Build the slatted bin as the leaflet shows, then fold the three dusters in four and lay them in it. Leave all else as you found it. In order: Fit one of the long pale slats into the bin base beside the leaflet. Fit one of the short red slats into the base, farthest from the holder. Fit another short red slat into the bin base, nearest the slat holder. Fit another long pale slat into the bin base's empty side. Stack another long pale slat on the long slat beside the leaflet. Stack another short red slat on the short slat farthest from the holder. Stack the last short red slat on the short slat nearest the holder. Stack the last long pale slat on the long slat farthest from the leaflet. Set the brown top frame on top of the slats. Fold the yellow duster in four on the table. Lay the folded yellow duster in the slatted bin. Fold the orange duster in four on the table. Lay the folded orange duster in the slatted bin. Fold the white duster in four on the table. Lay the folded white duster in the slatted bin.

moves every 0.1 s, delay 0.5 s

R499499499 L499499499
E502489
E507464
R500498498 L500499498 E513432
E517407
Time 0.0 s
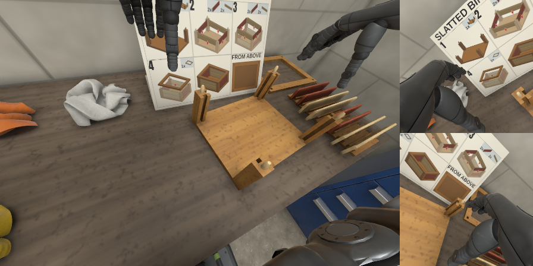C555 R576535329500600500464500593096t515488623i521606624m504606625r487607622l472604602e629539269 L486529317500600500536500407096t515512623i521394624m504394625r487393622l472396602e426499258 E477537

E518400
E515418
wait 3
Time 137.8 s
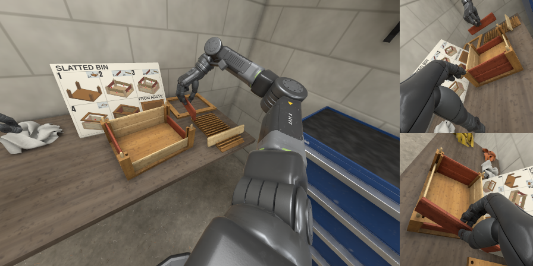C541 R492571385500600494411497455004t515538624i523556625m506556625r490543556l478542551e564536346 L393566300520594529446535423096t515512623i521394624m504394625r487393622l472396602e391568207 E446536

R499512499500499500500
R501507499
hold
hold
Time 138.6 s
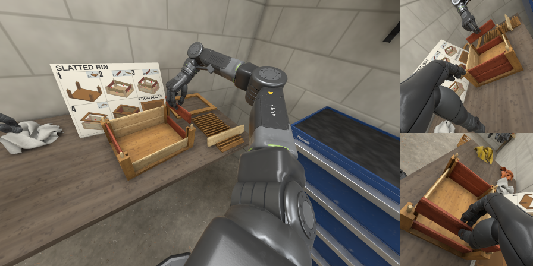C541 R484578384500600494423496436004t515538624i523556625m506556625r490543556l478542551e552534349 L393566300520594529446535423096t515512623i521394624m504394625r487393622l472396602e391568207 E446536

hold
R501499498499499501500
R501500498498499502500
R501501499498499502500
R501501499498499502500
hold
R501501498499500501500
R501502498499500501500
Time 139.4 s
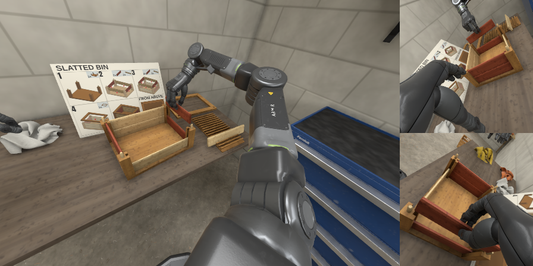C541 R484578384499600493424494436004t515538624i523556625m506556625r490543556l478542551e552535350 L393566300520594529446535423096t515512623i521394624m504394625r487393622l472396602e391568207 E446536

R501503498
R500503499
R500503499
R500502499
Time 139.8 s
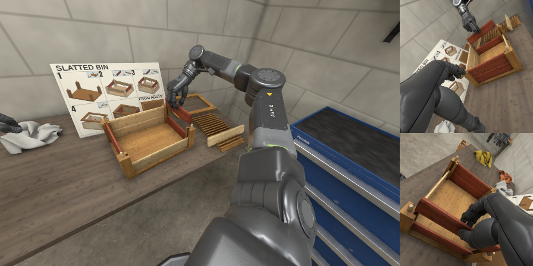C541 R484579384497599490424491435004t515538624i523556625m506556625r490543556l478542551e552535350 L393566300520594529446535423096t515512623i521394624m504394625r487393622l472396602e391568207 E446536

R500501498
R500501499501500501500
R500502499502500501500
R501502498502500501500
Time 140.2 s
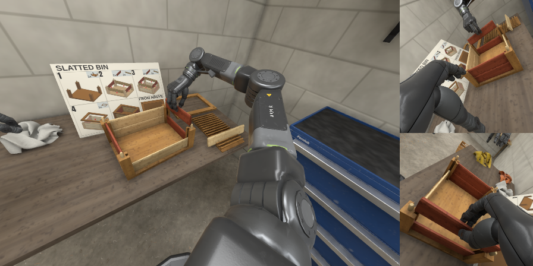C541 R484581384496599490424490435004t515538624i523556625m506556625r490543556l478542551e552536350 L393566300520594529446535423096t515512623i521394624m504394625r487393622l472396602e391568207 E446536

R501502497502500501500
R501503498502500502500
R501503498
R501504498501500501500
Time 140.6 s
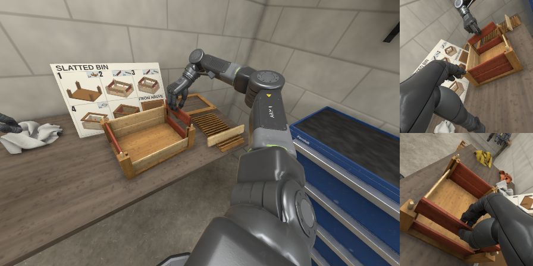C541 R484582384496599491424490435003t515538624i523556625m506556625r490543556l478542551e553537350 L393566300520594529446535423096t515512623i521394624m504394625r487393622l472396602e391568207 E446536

R501504498
R500505498
R500504498
R500504498
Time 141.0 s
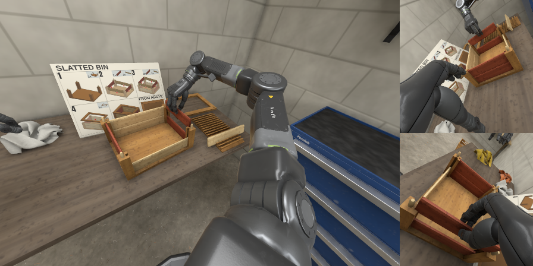C541 R484584384494600493425491435004t515538624i523556625m506556625r490543556l478542551e555538350 L393566300520594529446535423096t515512623i521394624m504394625r487393622l472396602e391568207 E446536

R501504498t502521492m500490495
R501504498
R500504499
R500505499
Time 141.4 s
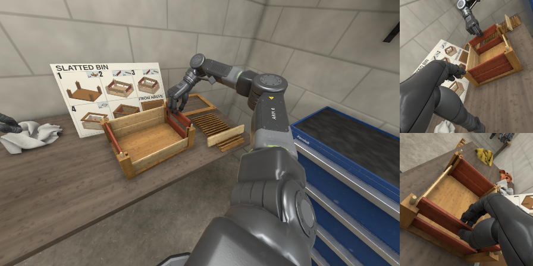C541 R484586384493600493425491435004t515538624i523556625m506556625r490543556l478542551e556539350 L393566300520594529446535423096t515512623i521394624m504394625r487393622l472396602e391568207 E446536

R500505498
R500504498
R500504498
R501504498
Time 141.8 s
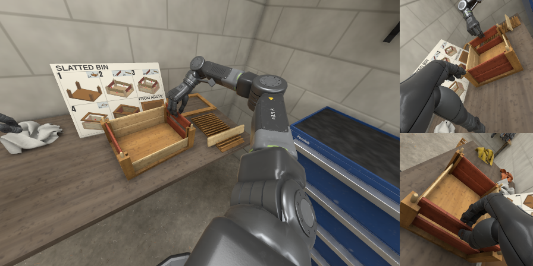C541 R484588384493600493425491435004t515538624i523556625m506556625r490543556l478542551e556539350 L393566300520594529446535423096t515512623i521394624m504394625r487393622l472396602e391568207 E446536

R501504498
R500504498
R500505498
R500505498
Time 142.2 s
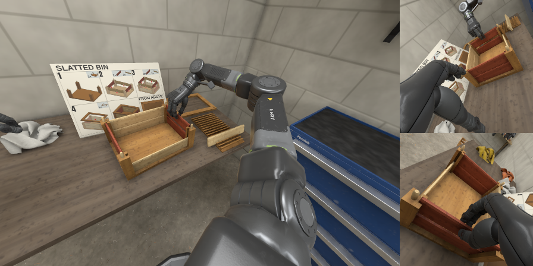C541 R484591384493600493425491435004t515538624i523556625m506556625r490543556l478542551e556540350 L393566300520594529446535423096t515512623i521394624m504394625r487393622l472396602e391568207 E446536

hold
R500498499
hold
hold
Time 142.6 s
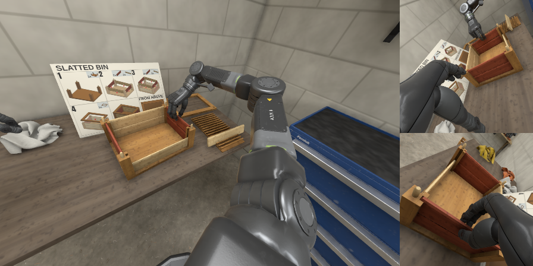C541 R484593383494600493425491435004t515538624i523556625m506556625r490543556l478542551e556541350 L393566300520594529446535423096t515512623i521394624m504394625r487393622l472396602e391568207 E446536

hold
hold
hold
Rt502519493i499491497m499492496
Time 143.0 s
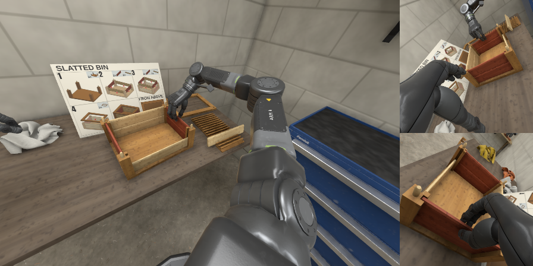C541 R484593384494600493425491435003t515537624i523556625m506556624r490543556l478542551e555541350 L393566300520594529446535423096t515512623i521394624m504394625r487393622l472396602e391568207 E446536

Rt501508498i500496499m500497499
Rt500499500i499500500m501500500
Rt500499500i499501500m500501500
Rt500499500i499502500m500502500
Rt500499500i500502500m500502500
Rt500496500i500504500m500504500
R501499498i500503500m500503500
Rr500499502l500499502
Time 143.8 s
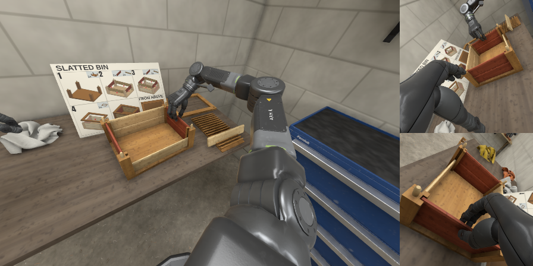C541 R484593384493600493425491435007t515535625i523558626m507558625r490543556l478542551e556541350 L393566300520594529446535423096t515512623i521394624m504394625r487393622l472396602e391568207 E446536

Ri501501500r500499504l500499503
Rm500501500r500497505l501498506
Rr500499506l500500504
Rl500500502
Rr500501503l500500502
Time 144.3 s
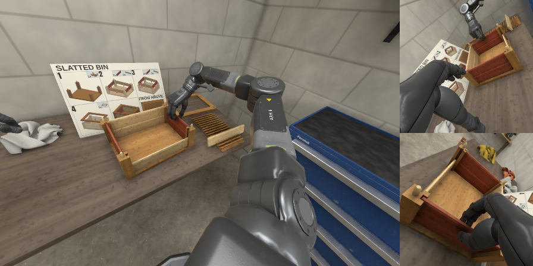C541 R484593383493600493425491435014t515532625i523561626m507561625r490543556l478541551e556541350 L393566300520594529446535423096t515512623i521394624m504394625r487393622l472396602e391568207 E446536

Rr500500502
Rr500500502
R500494499t500496500i500504500m500504501l501500501
R500484499t500491500i500510500m500509501l501500501
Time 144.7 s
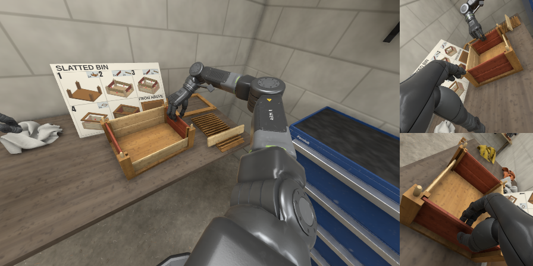C541 R484593383493600493425491435016t515531625i524562626m507562625r490540563l478540556e556541350 L393566300520594529446535423096t515512623i521394624m504394625r487393622l472396602e391568207 E446536

R501472499500501500500t500486500i500515500m500514500
R503461498500504500500i500511500l500499501
R508460498500508500500
R514474498500513499500
R519491498500518498500
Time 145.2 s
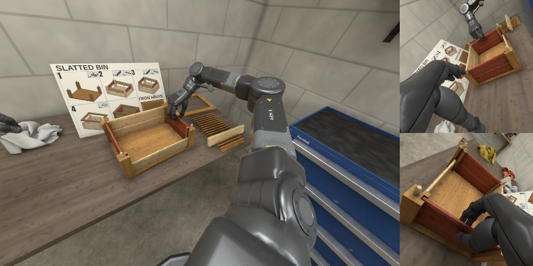C541 R484592383493600493425491435020t515529625i524564626m507564625r490541566l479540558e556540350 L393566300520594529446535423096t515512623i521394624m504394625r487393622l472396602e391568207 E446536

R521499497500520498500
R521500497500520499500
R520499497500520499500
R520499497500520499500
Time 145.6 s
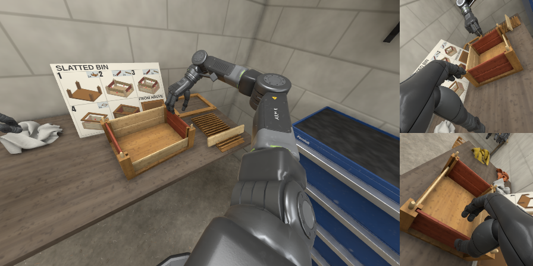C541 R486579383493600494420491441045t514517625i524577626m507577625r490541566l479539559e561538348 L393566300520594529446535423096t515512623i521394624m504394625r487393622l472396602e391568207 E446536

R519498497500521499500
R520498497500520499500
R520498498500520499500
R521499498500520498500
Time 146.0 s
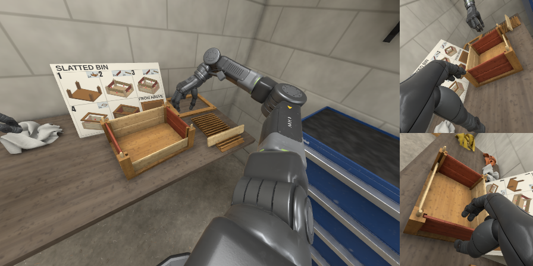C541 R494578383494600495407492464045t514517625i524577626m507577625r490541566l478539559e574547344 L393566300520594529446535423096t515512623i521394624m504394625r487393622l472396602e391568207 E446536

R520499497500520498500
R520498497500520498500
R520498497500520499500
R521499497500520499500
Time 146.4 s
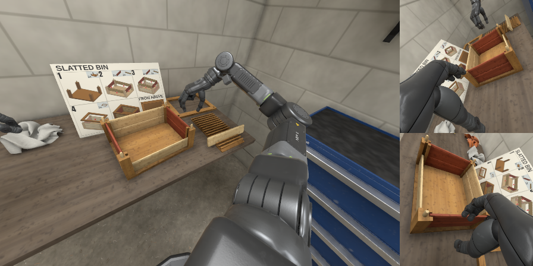C541 R502578383494600497401493491045t514517625i524577626m507577625r490541566l478539559e581560339 L393566300520594529446535423096t515512623i521394624m504394625r487393622l472396602e391568207 E446536

R520499497500520499500e508515489
R520499498500520498500
R520499498500520498500
R520499498500520498500
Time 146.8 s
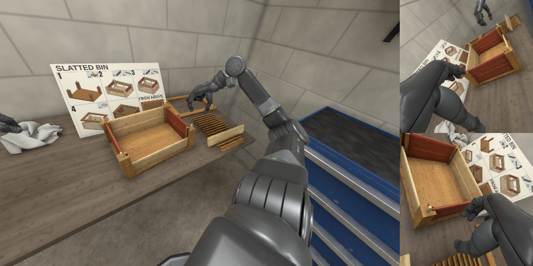C541 R510578382495600499402496519045t514517625i524577626m507577625r490541566l478539559e585571335 L393566300520594529446535423096t515512623i521394624m504394625r487393622l472396602e391568207 E446536

R520498497500520498500
R520498497500520499500
R520499497500520499500
R523502498500520498500
